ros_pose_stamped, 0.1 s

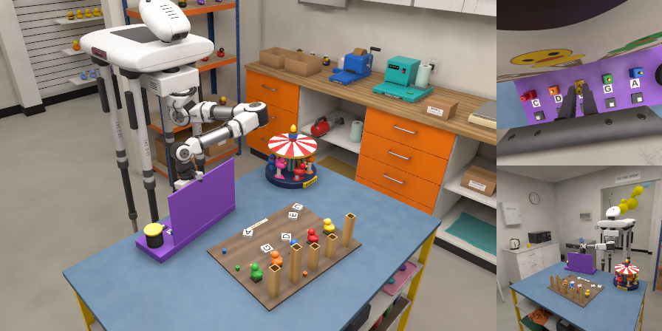R 599 -228 945, 26 3 -97, 11 -99 0, 13. Base. Camera 1594 -923 1846, -61 60 -52, 70 71 0
pose: {position: {x: 0.5987, y: -0.2279, z: 0.9448}, orientation: {x: -0.990, y: -0.057, z: -0.130, w: 0.008}}
gripper: {position: 0.0129}
base: {forward: 0.0000, left: 0.0000, turn_left: 0.000}

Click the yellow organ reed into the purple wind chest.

pose: {position: {x: 0.6005, y: -0.2269, z: 0.9348}, orientation: {x: -0.990, y: -0.057, z: -0.130, w: 0.008}}
gripper: {position: 0.0000}
base: {forward: -0.0001, left: -0.0001, turn_left: 0.000}
